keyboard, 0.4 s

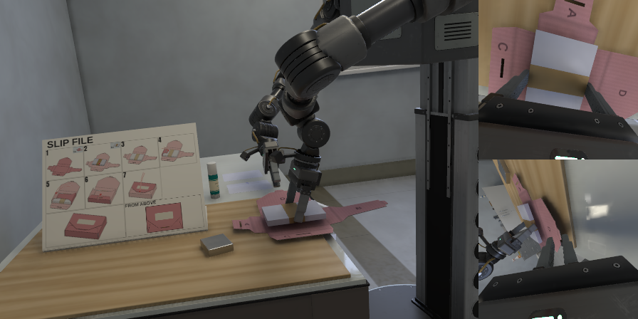R 79 379 1259, 8 60 -80, -6 80 60, 17. L 104 392 1032, -30 95 -3, -9 0 100, 104. Base. Camera 432, -2 23 97, 99 10 0

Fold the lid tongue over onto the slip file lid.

L> a1 f12 x8
